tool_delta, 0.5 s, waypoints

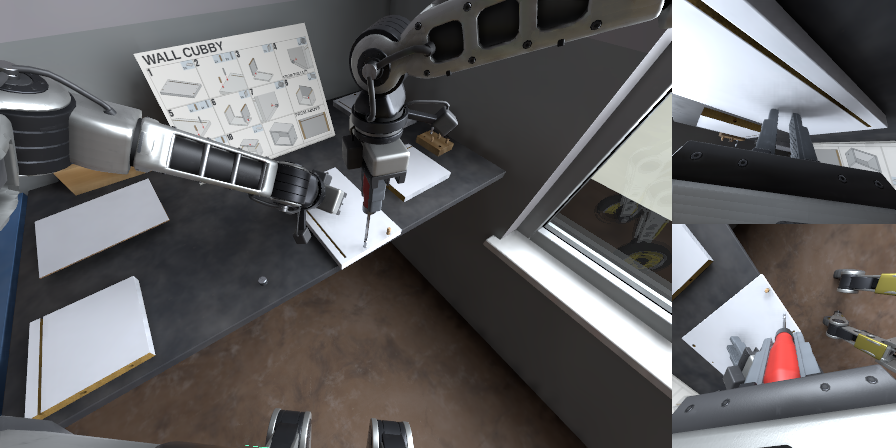R 58 314 319, 3 100 1, 23 0 -97, 27. L -12 443 442, 30 75 59, -89 0 46, 17. Base. Head 5 50. Camera 1277, 0 77 64, 100 0 0

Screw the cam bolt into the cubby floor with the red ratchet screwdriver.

R501498507504499366490 L510499511500503500501 B500500500
